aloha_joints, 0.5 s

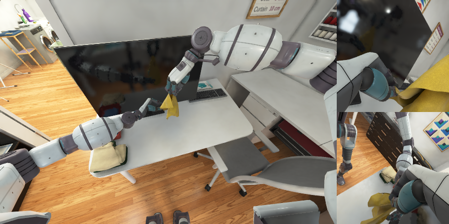R joints 97 48 -89 105 120 -69 -69, 577 -91 701, 14 5 -99, -47 88 -3, 0, tips 16 57 150, 26 66 153, 6 70 154. L joints 50 45 -73 101 121 8 1, 661 -17 516, 11 -93 -36, -97 -1 -25, 0, tips 21 -49 154, 29 -64 155, 8 -62 155. Torso joints 570. Base. Head -5 48. Camera 103 -7 1074, 67 -6 -74, -9 -100 0
[0.871, 0.791, -1.282, 1.767, 2.105, 0.132, 0.017, 0.00, 0.021, -0.049, 0.154, 0.029, -0.064, 0.155, 0.008, -0.062, 0.155, 1.699, 0.838, -1.553, 1.832, 2.097, -1.202, -1.207, 0.00, 0.016, 0.057, 0.150, 0.026, 0.066, 0.153, 0.006, 0.070, 0.154, 0.570, 0.000, 0.000, 0.000, -0.086, 0.836]

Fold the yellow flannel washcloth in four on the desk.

[1.053, 0.842, -1.438, 1.783, 2.097, 0.067, -0.059, 0.00, 0.026, -0.086, 0.136, 0.028, -0.037, 0.143, 0.007, -0.049, 0.148, 1.696, 0.900, -1.576, 1.932, 2.031, -1.087, -1.191, 0.00, 0.025, 0.081, 0.138, 0.029, 0.046, 0.145, 0.007, 0.060, 0.149, 0.570, 0.000, 0.000, 0.000, -0.086, 0.836]
